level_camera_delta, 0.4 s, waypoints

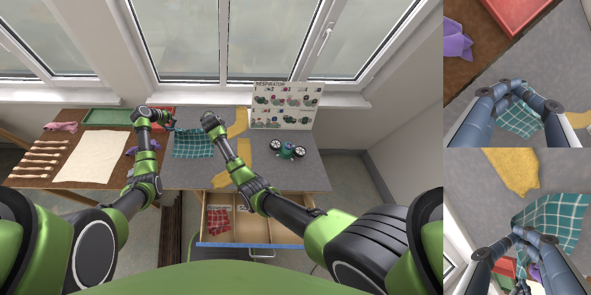R -89 723 598, -21 93 30, 0 31 -95, 0, tips 0 -4 146, 12 2 147, -12 1 147. L -296 730 608, 9 97 22, 72 -21 66, 0, tips 0 2 143, 12 -1 146, -12 2 145. Base. Head 0 57. Camera 1601, 0 84 54, 100 0 0

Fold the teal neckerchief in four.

R510503485497498500501t500527483i500479488m500479488 L507502480497501501500t500479487i500519489m500517490 B500500500
